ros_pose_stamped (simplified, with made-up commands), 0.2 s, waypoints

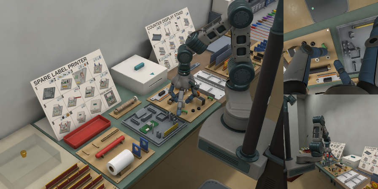R 367 -14 99, 0 -5 -100, 89 46 -2, 30, tips 0 -25 157, 124 0 138, 0 25 158, -124 0 138. Base. Camera -374 1217 1130, 51 -64 -58, -77 -64 2
pose: {position: {x: 0.3666, y: -0.0142, z: 0.0995}, orientation: {x: 0.521, y: 0.853, z: -0.020, w: 0.013}}
gripper: {position: 0.0302}
thumb: {thumb_x: 0.0000, thumb_y: -0.0246, thumb_z: 0.1570}
index: {index_x: 0.1239, index_y: 0.0000, index_z: 0.1382}
middle: {middle_x: 0.0000, middle_y: 0.0247, middle_z: 0.1576}
ring: {ring_x: -0.1238, ring_y: 0.0000, ring_z: 0.1384}
base: {forward: 0.0000, left: 0.0000, turn_left: 0.000}

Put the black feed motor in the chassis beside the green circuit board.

pose: {position: {x: 0.3395, y: -0.0755, z: 0.0995}, orientation: {x: 0.660, y: 0.751, z: -0.030, w: 0.019}}
gripper: {position: 0.0306}
index: {index_x: 0.1240, index_y: 0.0000, index_z: 0.1385}
middle: {middle_x: 0.0000, middle_y: 0.0247, middle_z: 0.1577}
ring: {ring_x: -0.1226, ring_y: 0.0000, ring_z: 0.1395}
base: {forward: 0.0004, left: 0.0000, turn_left: 0.000}
